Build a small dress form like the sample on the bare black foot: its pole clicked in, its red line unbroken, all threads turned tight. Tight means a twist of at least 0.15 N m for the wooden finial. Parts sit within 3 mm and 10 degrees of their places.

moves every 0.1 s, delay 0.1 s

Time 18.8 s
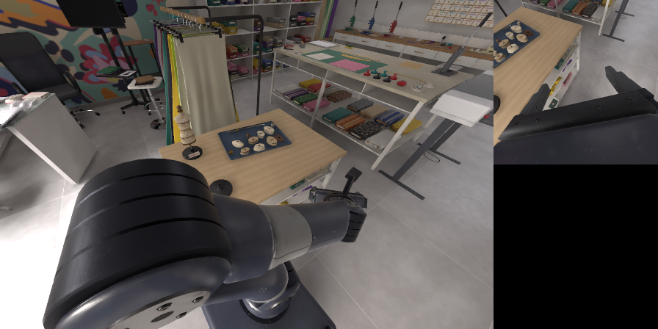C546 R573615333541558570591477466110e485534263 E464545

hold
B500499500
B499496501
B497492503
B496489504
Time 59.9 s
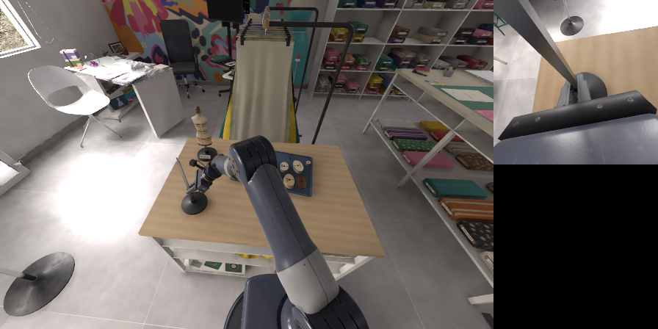C546 R432670372427567489486500599010e505572324 E506545

R502500500500500501530
R502500499
hold
hold
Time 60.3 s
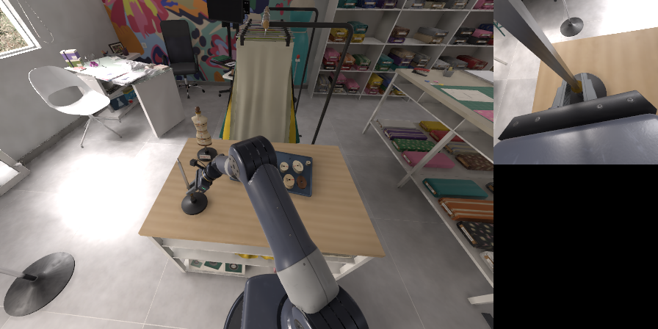C546 R432670373426566489486500599036e505573325 E506545

hold
hold
R503499499
R513494501
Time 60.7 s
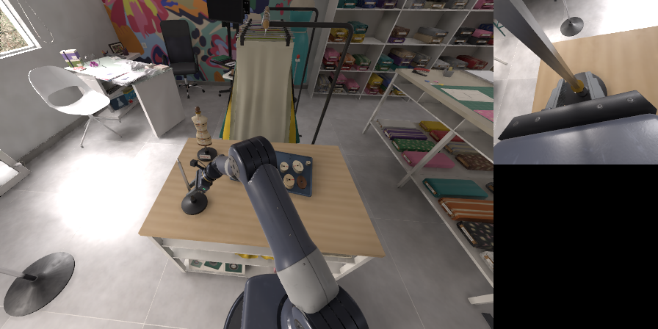C546 R432670373426566489486500599040e505573325 E506545

R526489503
R540486505
R548485507
R551490509500505500500
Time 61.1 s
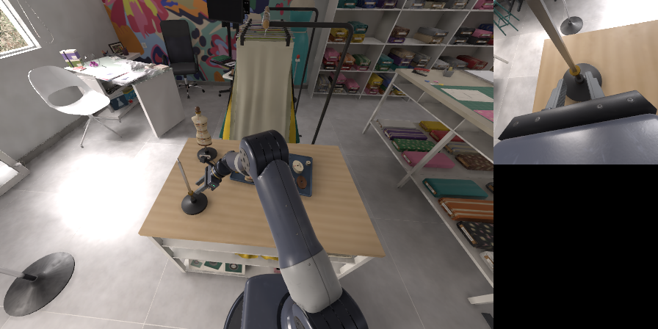C546 R448665375426566489486500599040e515567325 E506545

R551495510500511499524
R549498512500515499500
R546500512500517499500
R546501512500519499500
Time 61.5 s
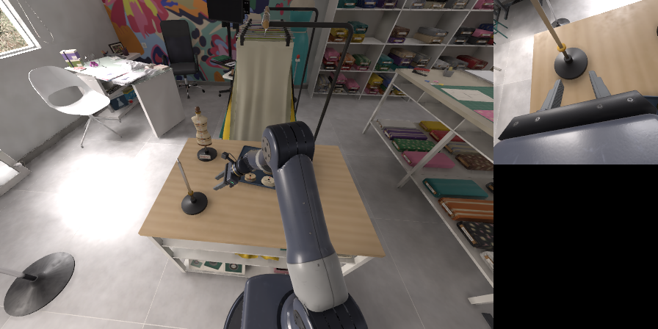C546 R469664381426567505507500600061e526561324 E506545

R546501512500519499500
R546502512500519499500
R546503513500519499500
R546503513500519499500
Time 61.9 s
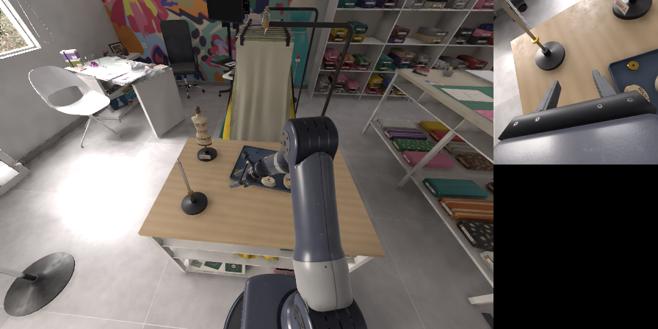C546 R490665387431568526536500593064e536557322 E506545

R547503512500519499500
R547504512500519499500
R547504512499519499500
R547504512499519499500
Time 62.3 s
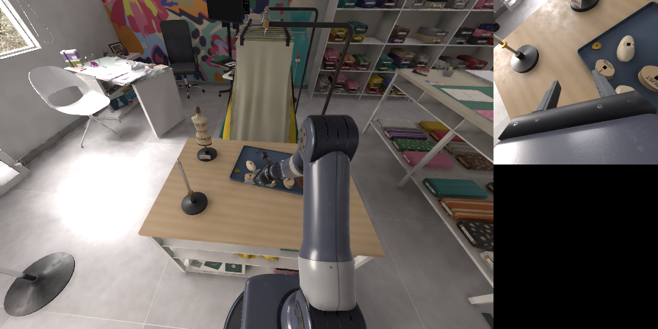C546 R513667393444569546564501577064e544555322 E506545

R547505512500519499500
R547505512500519499500
R547506511499519499500
R548506511499519499500
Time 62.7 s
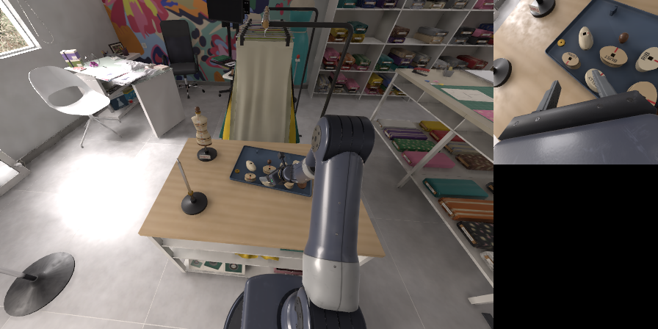C546 R531670398458570558581501558064e551556322 E506545

R547506511500519499500
R548507511500519499500
R547508511499519499500
R547508511499519499500
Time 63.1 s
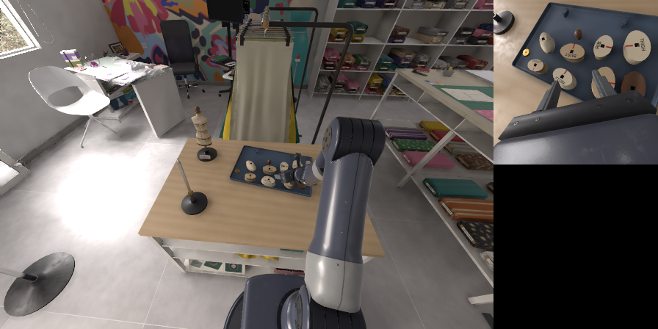C546 R555674404479571567596501529064e557558323 E506545

R548510510499519499500
R547512510500517499500
R545514509500515500500
R535515507500509500500
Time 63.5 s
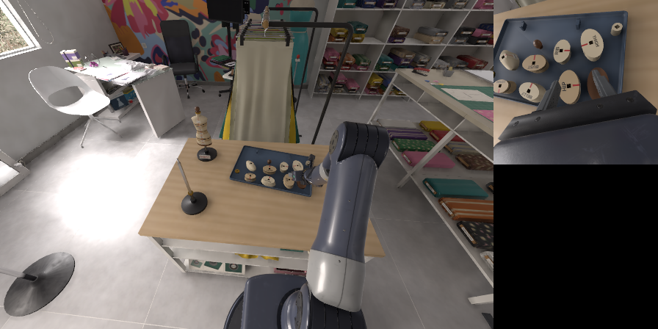C546 R575680408496572570600501505064e564564326 E506545

R523515505500503499500
R512509502
R504503500
hold
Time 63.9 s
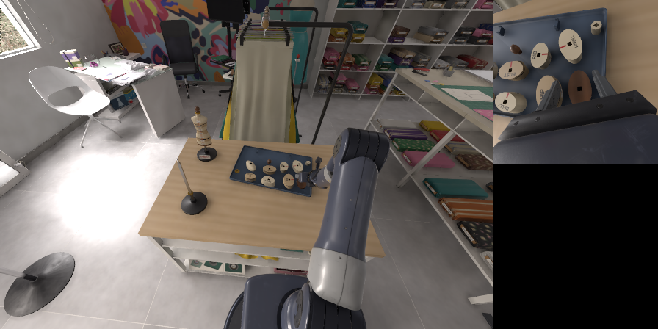C546 R579684409497572570600500504064e567569328 E506545

hold
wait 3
R499500499
hold
hold
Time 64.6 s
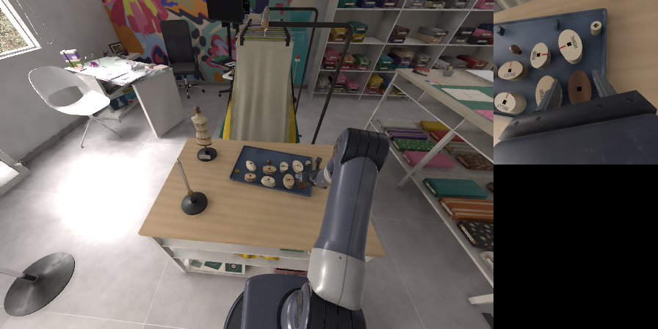C546 R579684409497572570600500504064e567569328 E506545

hold
R498497501499503500500
R496495502498506500540
R497496501496510501500
R500500499494515501500
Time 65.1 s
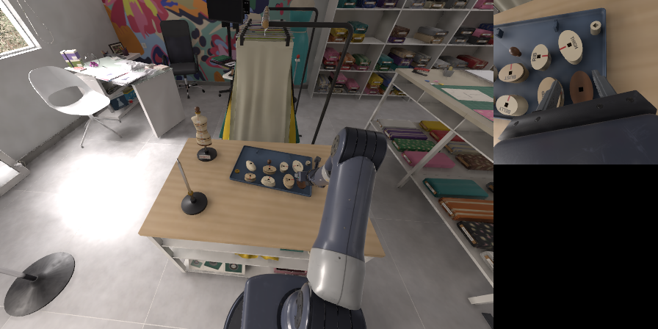C546 R578683410501573568600500498070e564567328 E506545

R502501498494517500500
R502501498494517500500
R501500498494517500500
R501500498495518499500
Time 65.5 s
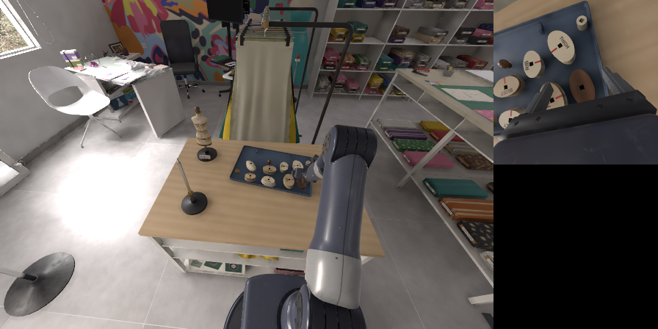C546 R579683410517579559596500473104e558567329 E506545

R502500498496518499500
R502500499497518499500
R501500498498518499500
R501500498498518499500
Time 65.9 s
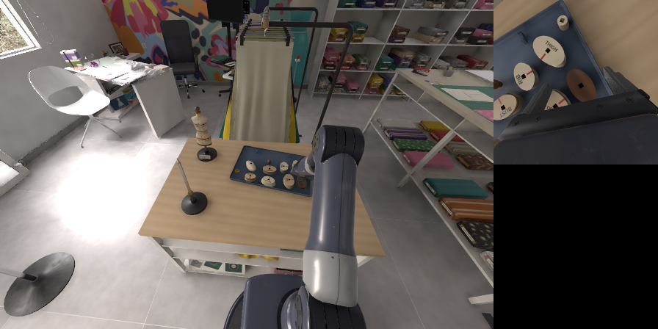C546 R579684409532582547585497448104e553568331 E506545

R501499498498518498500
R501500498499518498500
R501500498500517498500
R502499498500517497500
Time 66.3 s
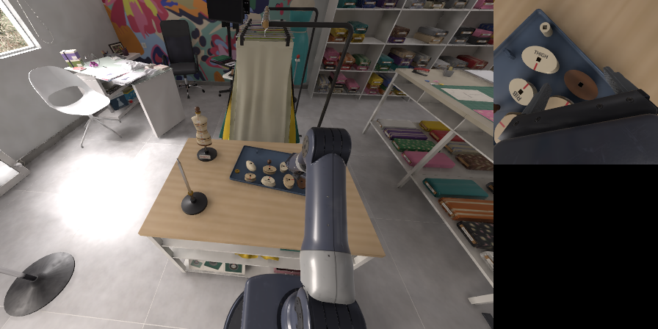C546 R580684408547582533565494424104e548572334 E506545

R501499498501518497500
R501500497501518497500
R501499497502518497500
R501499498502517497500
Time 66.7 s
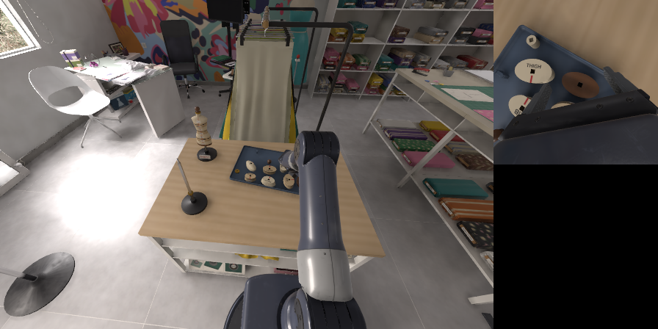C546 R580684408558579520541493409104e545577337 E506545

R501499498502517497500
R501500498503518496500
R500500498503518496500
R500499498503517496500
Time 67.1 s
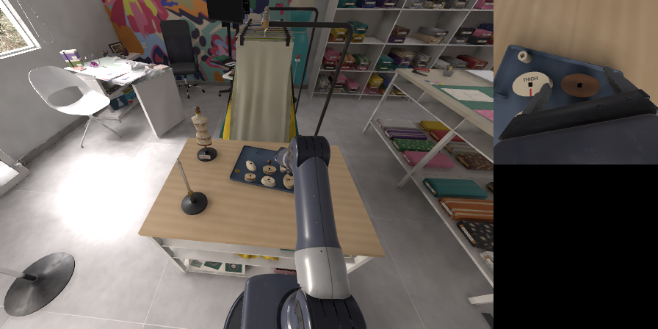C546 R580684407565575506515495401104e542584340 E506545

R501499497503516496500
R500500497503515497500
R499502499503511497500
R498503500502507498500
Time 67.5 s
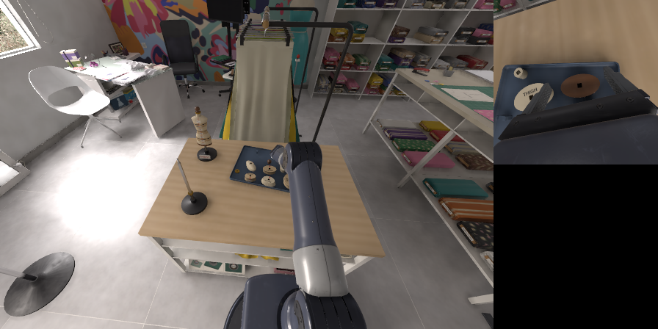C546 R580684406569572495495499400104e541590343 E506545

R499502500
hold
R501500499
hold
hold
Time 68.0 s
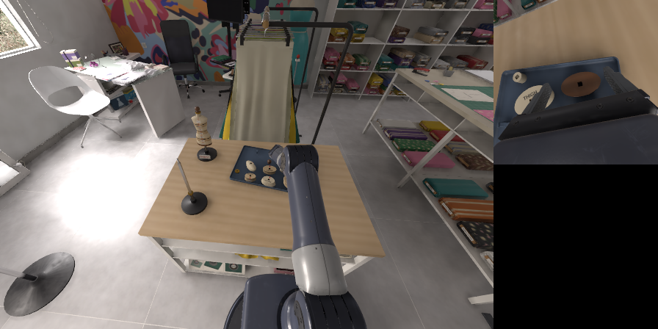C546 R580686407569572493491500400104e540592343 E506545

hold
R502506497
R505514495
R504517496
R502516498
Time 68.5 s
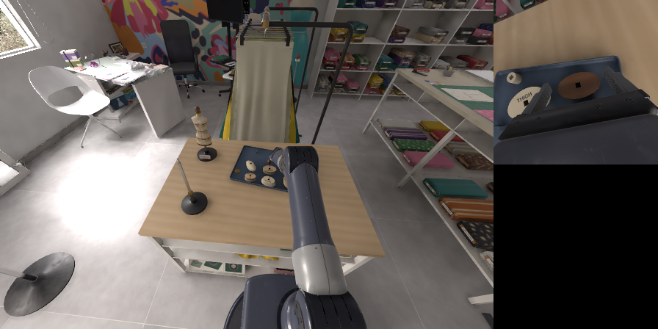C546 R581691405569572493491500400104e541595344 E506545

R500510500
R500504499
hold
R501500499
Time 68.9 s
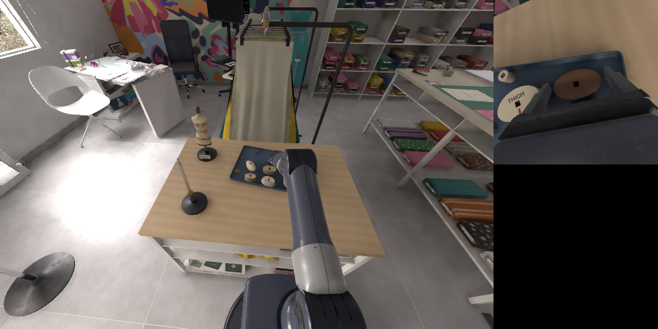C546 R581693406570572494491500400103e541597345 E506545

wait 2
R501500499500500500460
R501500499500500500460
R501500499500500500460
R501500499500500500460
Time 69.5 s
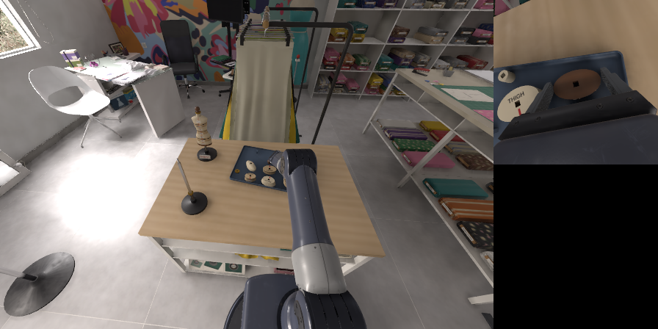C546 R581693406570571494491500400090e541597345 E506545

R501500499500500500490
R500500499500500500490
R500493499500500500490
R501480499
R497467496
